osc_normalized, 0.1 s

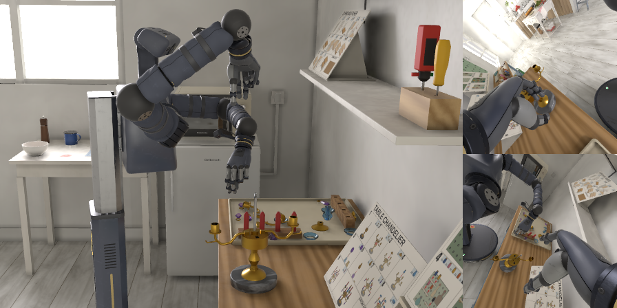R 220 -460 607, 0 0 -100, 50 87 0, 96, tips 15 -12 123, 24 106 124, 6 107 125, -10 40 66, -21 39 60. L 300 -192 255, -2 -8 -100, 56 83 -8, 37, tips 15 -21 124, 24 -73 126, 6 -72 125, -10 -40 66, -22 -39 60. Base. Camera -219 -1787 829, 29 92 -26, 95 -30 1

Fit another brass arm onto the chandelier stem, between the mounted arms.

[0.000, 0.000, 0.000, 0.000, 0.000, 0.000, -1.00, 0.000, 0.000, 0.000, 0.000, 0.000, 0.000, 0.000, 0.000, 0.000, 0.000, 0.000, 0.000, 0.000, 0.000, 0.000, 0.033, 0.070, -0.031, -0.031, -0.028, 0.028, 0.23, 0.000, 0.000, 0.000, 0.000, 0.000, 0.000, 0.000, -0.006, 0.000, 0.000, 0.000, 0.000, 0.000, 0.000, 0.000, 0.000, 0.000, 0.000]
